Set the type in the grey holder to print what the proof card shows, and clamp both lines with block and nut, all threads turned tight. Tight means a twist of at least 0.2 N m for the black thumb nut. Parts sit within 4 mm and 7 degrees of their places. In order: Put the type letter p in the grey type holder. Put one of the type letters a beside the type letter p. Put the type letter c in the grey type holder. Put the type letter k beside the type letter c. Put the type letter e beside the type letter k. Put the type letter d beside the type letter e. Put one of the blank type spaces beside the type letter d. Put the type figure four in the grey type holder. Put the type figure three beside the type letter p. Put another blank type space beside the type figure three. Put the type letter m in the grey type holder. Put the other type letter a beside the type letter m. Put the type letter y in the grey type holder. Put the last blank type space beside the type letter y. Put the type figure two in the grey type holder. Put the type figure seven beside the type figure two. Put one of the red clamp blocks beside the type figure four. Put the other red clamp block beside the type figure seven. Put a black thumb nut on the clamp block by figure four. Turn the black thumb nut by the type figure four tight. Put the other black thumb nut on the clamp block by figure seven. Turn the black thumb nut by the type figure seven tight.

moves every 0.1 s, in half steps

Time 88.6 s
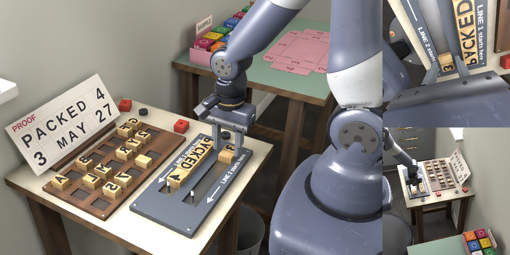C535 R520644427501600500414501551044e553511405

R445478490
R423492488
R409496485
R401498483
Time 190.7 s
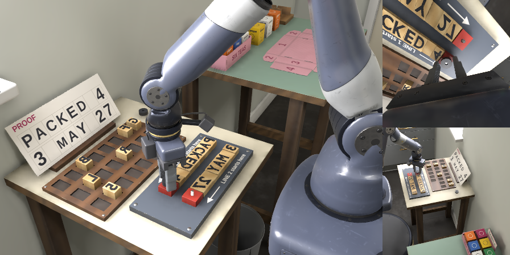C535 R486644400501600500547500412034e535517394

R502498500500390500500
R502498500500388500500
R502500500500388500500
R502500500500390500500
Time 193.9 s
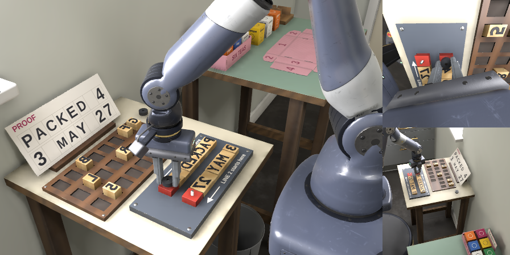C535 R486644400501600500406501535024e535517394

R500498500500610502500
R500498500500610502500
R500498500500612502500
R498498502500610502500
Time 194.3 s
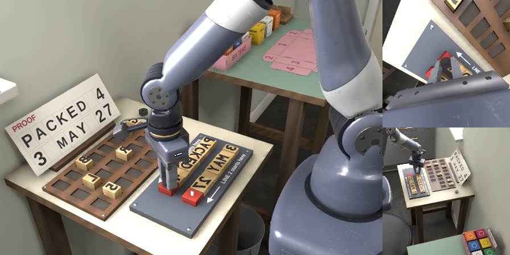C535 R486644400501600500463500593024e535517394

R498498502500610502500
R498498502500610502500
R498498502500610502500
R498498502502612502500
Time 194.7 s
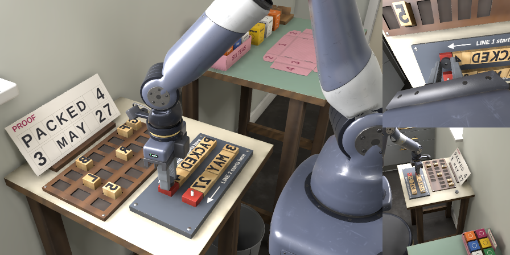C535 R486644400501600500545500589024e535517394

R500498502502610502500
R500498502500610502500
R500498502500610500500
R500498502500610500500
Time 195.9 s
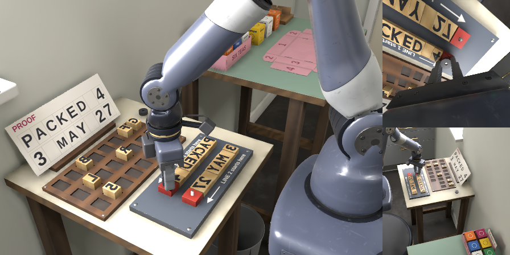C535 R486644400501600500518500402024e535517394

R502496502500522500500
hold
hold
R502496502500492500510
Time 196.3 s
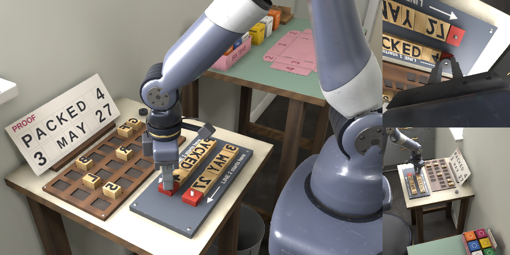C535 R486644400501600500509500400024e535517394

R502496502500478500500
R502496502500444500500
R502500500500408500500
R502500500500392500500
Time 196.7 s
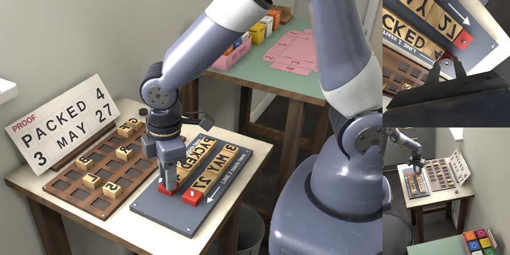C535 R486644400501600500548500412034e535517394

R502500500500392500500
R502500500500390500500
R502500500500390500500
R502498500500390500500
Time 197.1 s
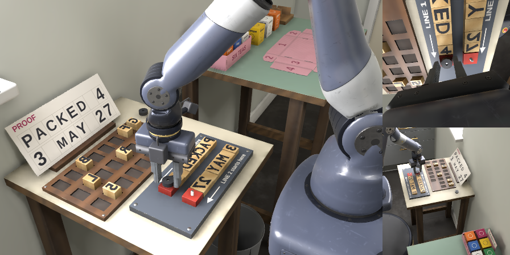C535 R486644400501600500594499466034e535517394

R502498500500390500500
R502500500500390500500
R502500500500388500500
R502498500500390500500
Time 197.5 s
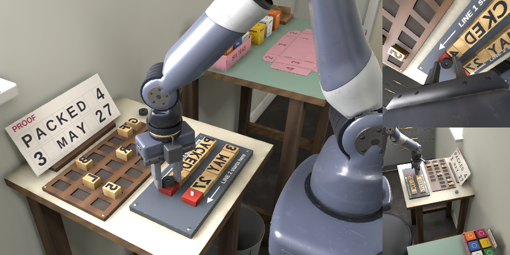C535 R486644400500600500583500556034e535517394

R502498500500390500500
R502500500500390500500
R500500500500392500500
R500498500500390500500
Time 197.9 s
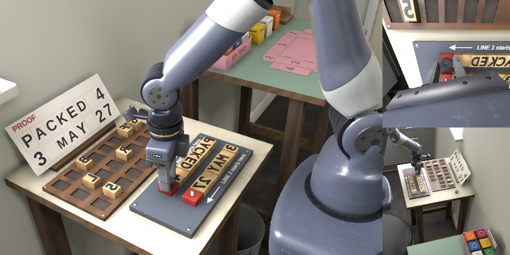C535 R486644400500600500514500599034e535517394

R502498500502390500500
R502498502502390500500
R502500500500392498500
R502500500500390498500
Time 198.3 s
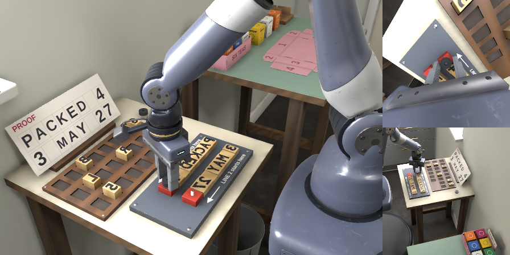C535 R486644400501600500436500577034e535517394

R502500500500390500500
R502498502500390500500
R502498502500390500500
R500498500500390500500
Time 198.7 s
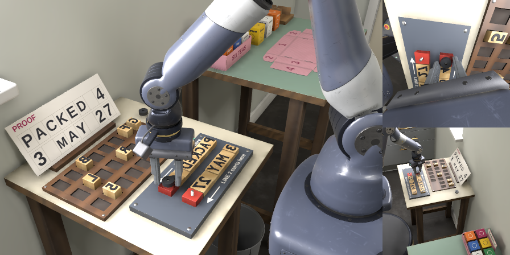C535 R486644400501600500400501503034e535517394

R500500500500392500500
R502500500500390500500
R502498500500398500481
R502498500500442500500
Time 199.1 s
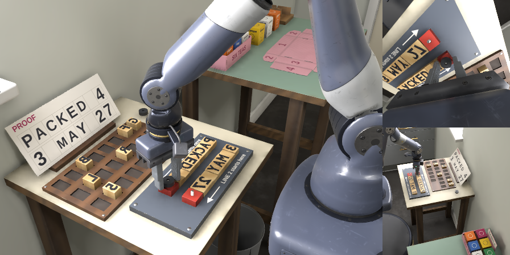C535 R486644400501600500429501429034e535517394

R502500500500496500500
R500500500500548502500
R500500500500584502500
R500500500500598502500
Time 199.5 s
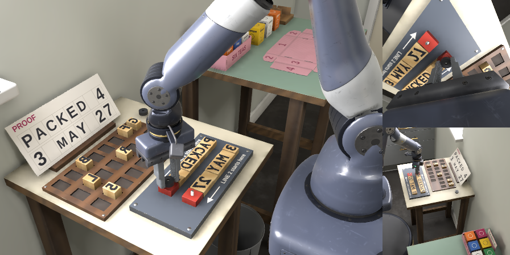C535 R486644400501600500413501451024e535517394

R500500500500598500500
R500500500500598502500
R500500500500600502500
R500500500500600502500
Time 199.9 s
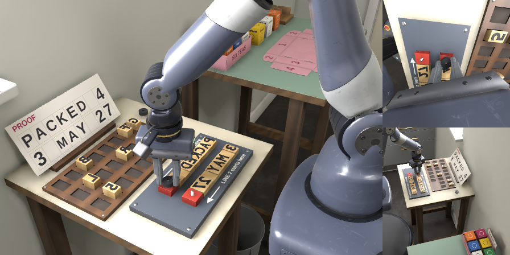C535 R486644400501600500403501524024e535517394

R500500500500598502500
R500500500500598502500
R500500500500598502500
R500500500500600502500
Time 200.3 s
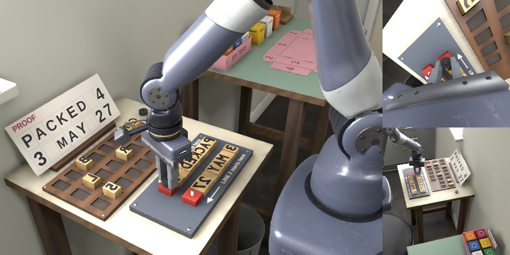C535 R486644400501600500445501584024e535517394

R500498502500600502500
R500498502500600502500
R498498502502592502500
R498498502502558502500
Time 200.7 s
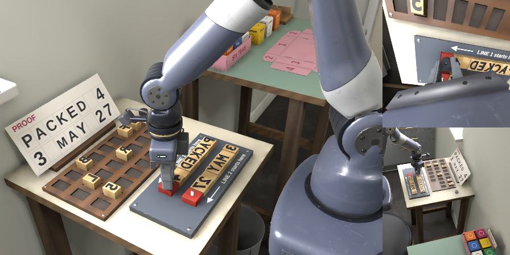C535 R486644400501600500508500600024e535517394

hold
hold
hold
R500498502500538502500
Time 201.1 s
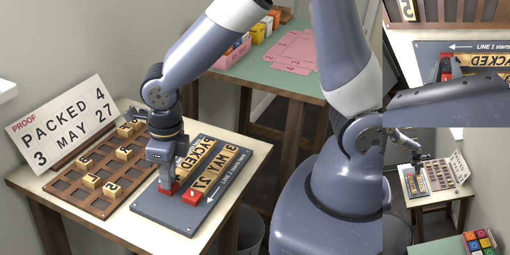C535 R486644400501600500524500597024e535517394

R500498502500578502500
R500498502502592502500
R500498502502590502500
R500498502500590502500
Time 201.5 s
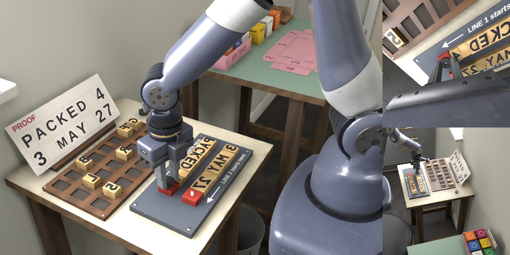C535 R486644400501600500576499564024e535517394

R500498502500588500500
R500498502500558500500
hold
hold
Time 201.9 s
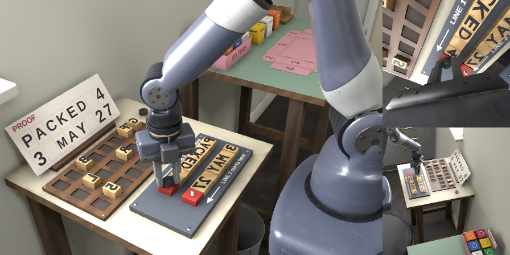C535 R486644400501600500596499528026e535517394

hold
R500498500500502502510
hold
R502500500500502500500
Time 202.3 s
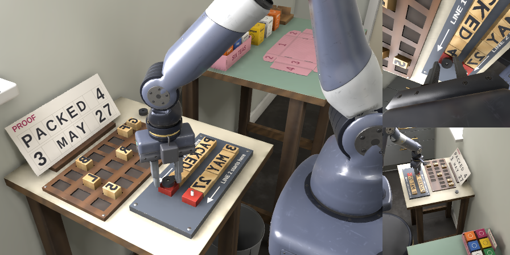C535 R486644400500600500596500528036e535517394

hold
R502490500
R502474500
R499468514500494500500
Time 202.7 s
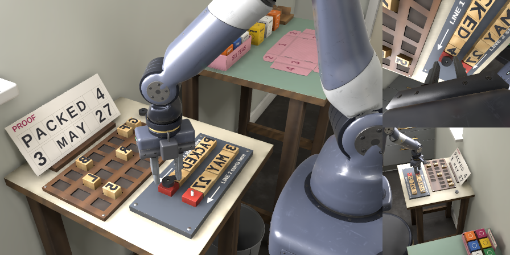C535 R486641400501600500596499528036e537516394

R493478535500486500500
R486488558500478500500
R482494576500472500500
R480496586500468500500
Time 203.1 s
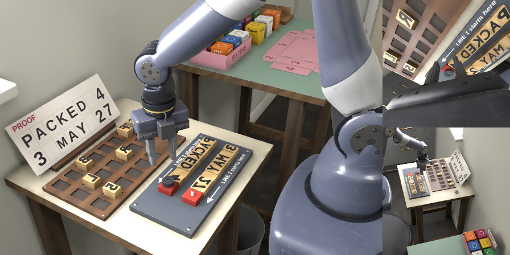C535 R482638414501600500589499545036e537516398

R477498587500466500500
R477500587500466500500
R477500587502468500500
R479498588502468500500
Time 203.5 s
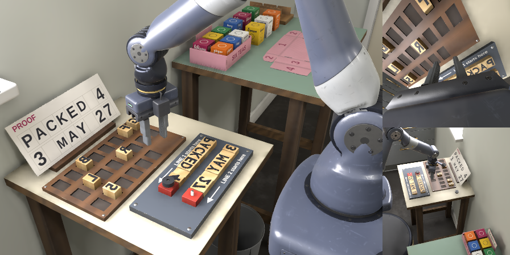C535 R477638430501600500577500563036e533520407

R479498588500466500500
R478500585500466500500
R478500585502468500500
R478498585502468500500
